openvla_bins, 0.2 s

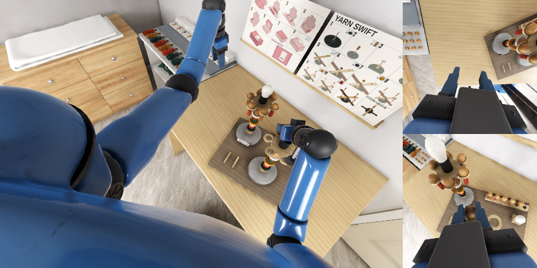R 318 -24 663, 6 -22 97, 100 8 -5, 27. L 77 -327 775, 16 46 87, 39 78 -49, 48. Base. Camera 874, 0 -53 -85

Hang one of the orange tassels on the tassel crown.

128 132 134 129 128 128 105 128 128 128 128 128 128 130 128 128 128
